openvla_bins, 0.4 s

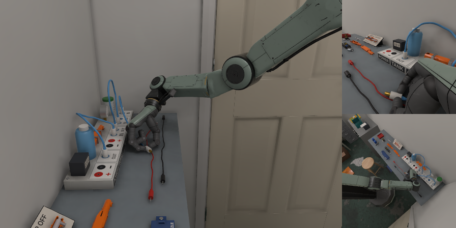R -85 126 940, 23 96 -19, -88 12 -45, 2, tips 24 39 129, 25 66 131, 8 54 76, -13 50 69. Base. Camera 467, 0 -93 -37

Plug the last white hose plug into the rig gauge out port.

128 123 126 128 128 128 0 127 129 127 128 128 128 128 128 128 128 129 128 128 128 128
